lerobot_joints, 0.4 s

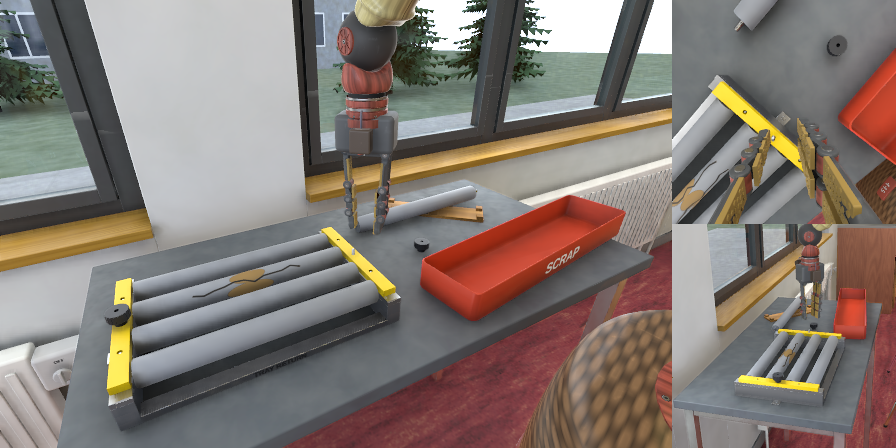R joints 6 7 34 98 -1 40 -126, 539 -52 975, 1 -1 -100, -85 -52 0, 34. Torso joints 244. Camera 141 354 1254, 68 -57 -46, -66 -75 -3
{"j1.pos": 5.7, "j2.pos": 6.5, "j3.pos": 34.2, "j4.pos": 98.5, "j5.pos": -0.9, "j6.pos": 40.2, "j7.pos": -126.5, "grip.pos": 26, "t1.pos": 243.8}

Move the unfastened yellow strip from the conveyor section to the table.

{"j1.pos": 2.9, "j2.pos": 7.7, "j3.pos": 34.9, "j4.pos": 98.1, "j5.pos": 0.0, "j6.pos": 38.7, "j7.pos": -164.9, "grip.pos": 26, "t1.pos": 243.8}
